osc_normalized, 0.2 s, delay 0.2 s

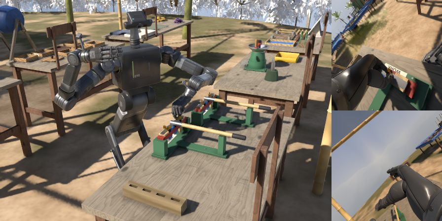R 388 -307 585, 30 96 -1, 92 -28 28, 96, tips 15 -12 123, 21 106 124, 4 106 125, -13 107 122, -28 104 102. L 416 29 143, -1 -1 -100, 10 99 -1, 1, tips 24 -38 123, 16 -62 124, 7 -45 63, -10 -43 56, -22 -42 51. Base. Camera 1792 -962 945, -76 50 -41, 56 83 -2

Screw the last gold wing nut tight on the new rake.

[0.003, -0.002, -0.001, 0.000, 0.000, 0.000, -1.00, 0.000, 0.000, 0.000, 0.000, 0.000, 0.000, 0.000, 0.000, 0.000, 0.000, 0.000, 0.000, 0.000, 0.000, 0.000, 0.002, -0.001, 0.001, 0.004, 0.003, 0.174, 0.92, 0.000, 0.013, -0.001, 0.000, -0.011, 0.000, 0.000, 0.000, 0.000, 0.000, 0.000, 0.000, 0.000, 0.000, 0.000, 0.000, 0.000, 0.000]
